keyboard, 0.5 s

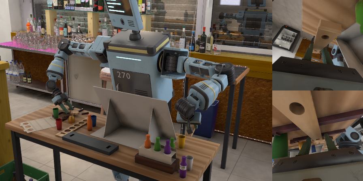R -439 761 1911, 63 71 -32, 46 0 89, 46. L 294 641 1412, 31 72 61, -93 10 35, 29. Base. Camera 791, 0 31 95, 100 -1 0

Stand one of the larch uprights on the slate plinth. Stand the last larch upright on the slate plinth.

R> x43 L> x28
